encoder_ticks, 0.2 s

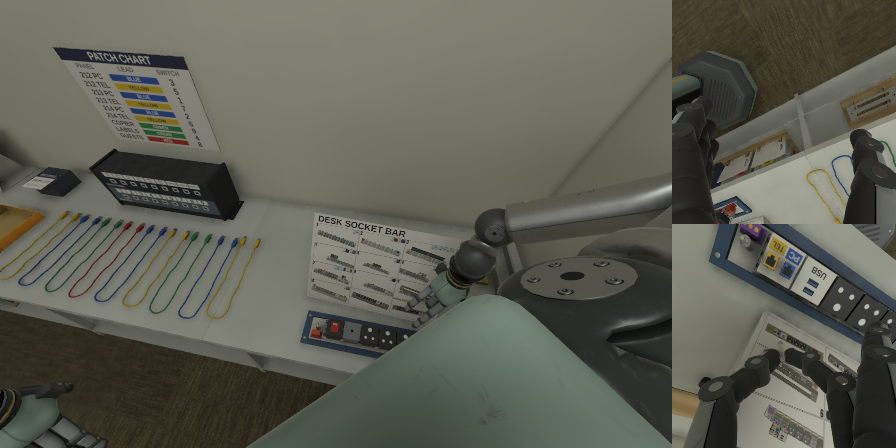R joints 42 97 -89 128 -46 -20 30, 230 -424 146, 0 5 -100, 14 99 5, 1, tips 0 -12 144, 23 84 143, 0 7 147, -23 82 144. L joints 100 71 -124 116 -66 -7 -32, 401 381 211, -1 -1 -100, 96 26 -1, 126, tips 0 76 145, 23 -74 147, 0 -74 147, -23 -74 147. Torso joints 917. Base. Head -30 50. Camera 120 -39 839, 56 -32 -77, -50 -87 0
2522,3148,1035,3505,1529,1824,2389,1,0,-12,144,23,84,143,0,7,147,-23,82,144,3181,2855,640,3373,1295,1965,1686,126,0,76,145,23,-74,147,0,-74,147,-23,-74,147,917,0,0,2048,1706,2616

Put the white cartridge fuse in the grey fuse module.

2530,3039,1067,3529,1452,1757,2510,0,0,-4,141,23,88,140,0,-5,141,-23,81,144,3181,2856,640,3373,1295,1965,1686,126,0,76,145,23,-74,147,0,-74,147,-23,-74,147,917,0,0,2048,1707,2616
